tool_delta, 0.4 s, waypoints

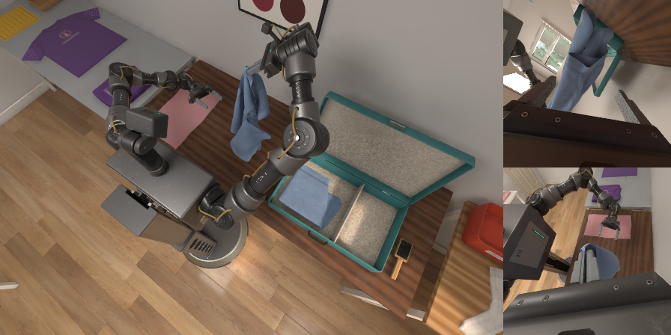R -17 601 629, -73 66 18, 24 0 97, 2. L -233 982 807, 77 12 -63, 55 38 75, 110. Base. Camera 1261, -3 92 40, 100 3 0

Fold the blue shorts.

R497494497509500492498 L497504507509495532500
